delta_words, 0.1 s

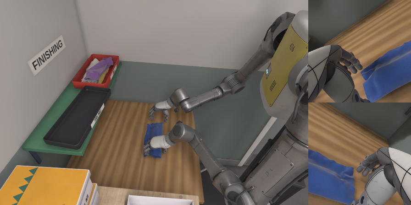R 64 828 771, -3 100 -7, -97 -1 26, 69, tips 12 9 134, 25 93 135, 7 93 135, -12 94 131. L 46 826 540, 0 100 6, 100 1 -6, 69, tips 12 -8 134, 25 -93 135, 7 -93 135, -11 -94 132. Base. Camera 885, 3 66 75, 100 -4 0

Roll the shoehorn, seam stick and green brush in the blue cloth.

R down 9 near 3 ccw 1 open 1t500500500i500500500m500500500r500500500 L right 1 down 10 away 1 close 1t500499500r500500500 B500500500
